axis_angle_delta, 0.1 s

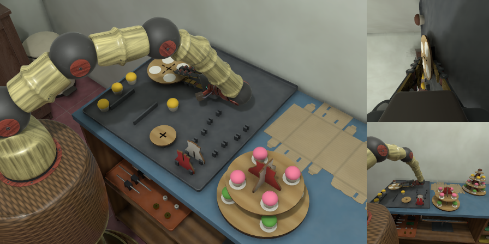R 684 31 836, 0 97 -26, 0 -26 -97, 30. Base. Camera -144 -846 1899, 45 50 -74, 68 -73 -7

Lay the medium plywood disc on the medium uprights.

position: 0.0 0.0 -0.1; gripper: 0.0
base: 0.0 0.0 0.0
